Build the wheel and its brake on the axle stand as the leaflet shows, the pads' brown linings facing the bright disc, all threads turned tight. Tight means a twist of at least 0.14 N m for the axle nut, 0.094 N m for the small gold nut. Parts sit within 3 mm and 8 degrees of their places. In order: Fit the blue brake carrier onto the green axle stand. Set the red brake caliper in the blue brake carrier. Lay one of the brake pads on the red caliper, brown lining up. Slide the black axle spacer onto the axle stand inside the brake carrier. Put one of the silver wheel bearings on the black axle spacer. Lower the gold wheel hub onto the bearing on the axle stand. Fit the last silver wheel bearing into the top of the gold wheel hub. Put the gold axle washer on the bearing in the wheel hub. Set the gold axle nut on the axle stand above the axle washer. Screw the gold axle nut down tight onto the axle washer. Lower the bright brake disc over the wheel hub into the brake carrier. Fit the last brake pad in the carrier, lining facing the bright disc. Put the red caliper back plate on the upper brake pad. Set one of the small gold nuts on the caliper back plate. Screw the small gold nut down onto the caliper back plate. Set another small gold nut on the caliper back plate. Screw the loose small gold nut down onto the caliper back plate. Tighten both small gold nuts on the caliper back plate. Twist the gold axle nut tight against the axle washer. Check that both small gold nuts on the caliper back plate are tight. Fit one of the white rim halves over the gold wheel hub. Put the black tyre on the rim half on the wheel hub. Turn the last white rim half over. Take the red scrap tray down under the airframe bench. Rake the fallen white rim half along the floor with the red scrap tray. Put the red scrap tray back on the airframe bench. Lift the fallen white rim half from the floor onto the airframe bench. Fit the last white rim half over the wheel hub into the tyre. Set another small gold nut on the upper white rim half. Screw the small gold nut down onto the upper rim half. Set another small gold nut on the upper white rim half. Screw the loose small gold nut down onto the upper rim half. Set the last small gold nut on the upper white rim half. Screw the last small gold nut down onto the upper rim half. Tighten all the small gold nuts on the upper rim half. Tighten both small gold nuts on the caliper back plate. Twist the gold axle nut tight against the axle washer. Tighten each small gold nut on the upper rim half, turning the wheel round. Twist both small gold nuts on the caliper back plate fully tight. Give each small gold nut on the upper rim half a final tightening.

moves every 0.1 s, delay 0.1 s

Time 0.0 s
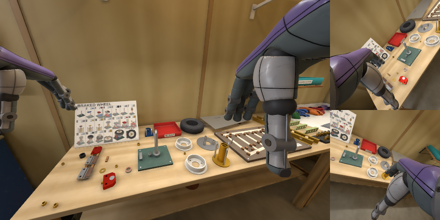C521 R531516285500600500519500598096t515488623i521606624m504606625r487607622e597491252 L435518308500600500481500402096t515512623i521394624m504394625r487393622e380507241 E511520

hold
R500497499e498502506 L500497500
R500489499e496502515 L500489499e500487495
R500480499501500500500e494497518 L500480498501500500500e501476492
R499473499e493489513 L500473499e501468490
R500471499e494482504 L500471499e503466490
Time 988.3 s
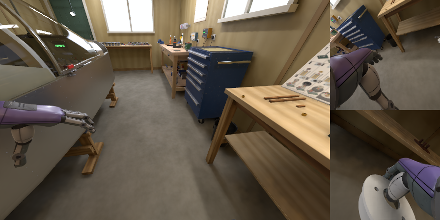C535 R605700263507600501600493497002t515539621i524558623m507554623r490543556e559606209 L435555299500600501429500430096t515526615i522382616m504381617r488380613e375538229 E500534

R500479500e498479501 L500480500e499468494
R500478500e499479500 L500478500e499465494
R500479500t502514495m499492496e499480500 L500479500e499464494
R500480500e499480500 L500480501e499465494
R499479500e498480500 L500480500e500462493
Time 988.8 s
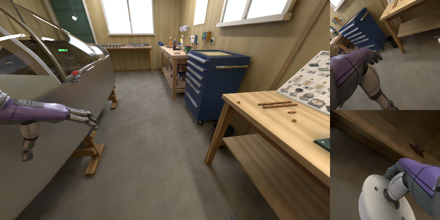C535 R605701267507600501600493497002t515539621i524558623m507554623r490543556e558607212 L435556302500600501429500430096t515526615i522382616m504381617r488380613e375532230 E500534

R500477500e498479499 L499477500e500456492
R500476500e498479499 L500477500e501453492
R500477500e499479499 L500477501e502456494
R500479500e499480500 L500480501e502462496
R500478500e498480499 L499478500e502465496
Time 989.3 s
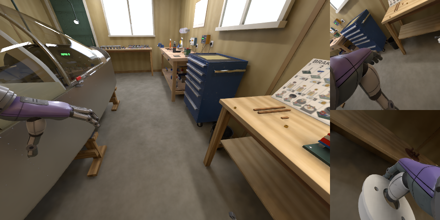C535 R605701269507600501600493497002t515539621i524558623m507554623r490543556e557608215 L434556305500600501429500430096t515526615i522382616m504381617r488380613e375521229 E500534

R500478500e498480499 L500478500e502468497
R500478499e498480499 L500478500e502471498
R500478499e498480499 L500478500e502472499
R500477500e498479499 L500477500e501472499
R500476501t502513495i497489495e498479500 L500477500e502472499
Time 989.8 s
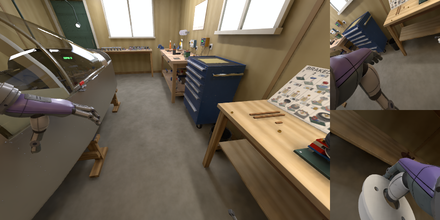C535 R605701272507600501600493497002t515539621i524558623m507554623r490543556e556608217 L434555307500600501429500430096t515526615i522382616m504381617r488380613e376515230 E500534

R500478500e498479500 L500478500e502473499
R500479499499500500500e498479501 L500480500e501473499
R500482499e499479503 L500483500e501475499
R500485499e500479505 L500486501e501476500
R500488499e499484504 L500489501e501482500
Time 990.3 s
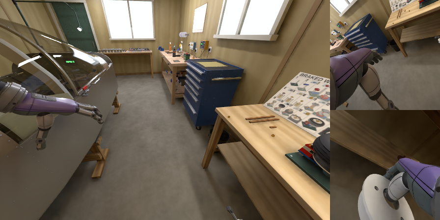C535 R605702274507600500600493497001t515539621i523558622m507554622r490543556e555609220 L435556310500600501429501430096t515526615i522382616m504381617r488380613e377513232 E500534

R500492499e498490502 L500493500499500500500e500489500
R499496498e498497500 Le500496501
hold
R500499500
R500499501500500501500
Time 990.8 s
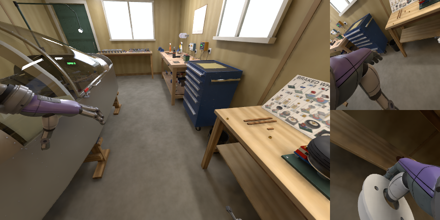C535 R605703275507600500600493497001t515539621i523558622m507554622r490543556e555608223 L435558312500600500429500430096t515526615i522382616m504381617r488380613e377511233 E500534

hold
hold
Lt505497502i500498499
Lt529479506i501492496m500494500r499498499
Lt555450500i503487492m500483496r498493497
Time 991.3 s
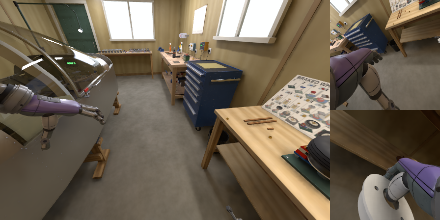C535 R605703275507600500600493497001t515539621i523558622m507554622r490543556e555608222 L435558312500600500429500430096t519524616i522380615m504380617r488380613e377511233 E500534

Lt558423481i504485489m501475491r497482491
Lt529409462i504485487m501477488r496481488
Lt488419458i502489490
Lt476452476i501493493r498493493
Lt480480491m500497497r499496496
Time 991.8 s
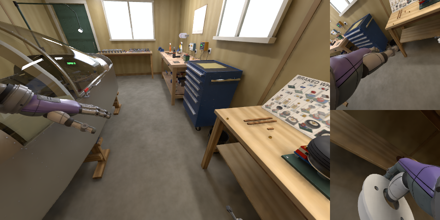C535 R605703275507600500600493497001t515539621i523558622m507554622r490543556e555608222 L435558312500600500429500430040t573409579i526358599m505350605r483359601e377511233 E500534

Lt489494499m500497498
R499492504500497500500 Lt493496499m500497498
R496478510500492500500e507499480 Lt496498500m500499499
R493467515500487500500e518497471
R491460518500483500500e530493469 Lt499499500
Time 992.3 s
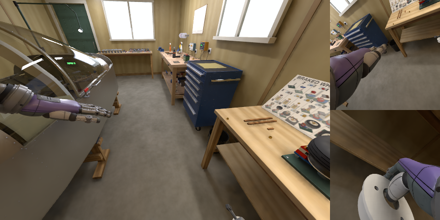C535 R604697277507600500600493504001t515539621i523558622m507554622r490543556e555608219 L435558311500600500429500430030t556397575i527357597m505347602r482355598e377511233 E500534

R489459518500483501500e531491475
R489458519500482501500t501513496e526491479 Lt499499499
R489458519500482501500e520493484 Lt498499500
R490457520500482500500e519493488 Lt501500500
R491458519500483500500e520492492
